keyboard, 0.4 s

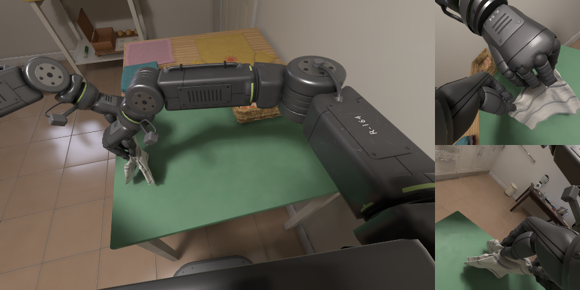R -223 419 260, -1 100 0, -98 -1 -21, 0, tips 10 31 105, 18 41 105, 3 43 106, -10 38 102, -23 40 92. L -244 418 345, -1 100 0, -97 -1 -25, 0, tips 12 -30 106, 19 -42 105, 2 -41 106, -11 -38 102, -23 -40 92. Base. Head -8 55. Camera 1374, 0 82 57, 100 0 0

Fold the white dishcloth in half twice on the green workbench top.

R> w1
